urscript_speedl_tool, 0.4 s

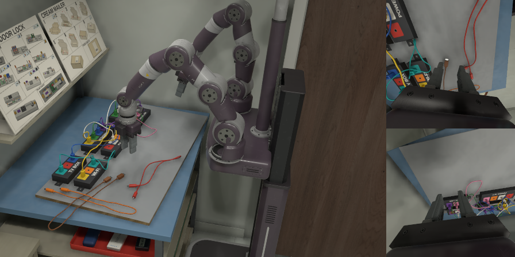R -11 866 1799, -24 97 7, -27 0 -96, 36. L -200 928 1398, 1 100 0, 78 -1 -62, 36. Base. Camera 1074, 3 51 86, 100 -6 0

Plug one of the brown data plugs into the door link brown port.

speedl(in_tool([0.000, 0.000, 0.000, 0.00, 0.00, 0.00]), a=5) # right
rq_move(158) # right
speedl(in_tool([-0.163, -0.062, 0.092, 0.00, 0.00, -0.08]), a=5) # left
rq_move(158) # left
set_base([0.000, 0.000, 0.000])
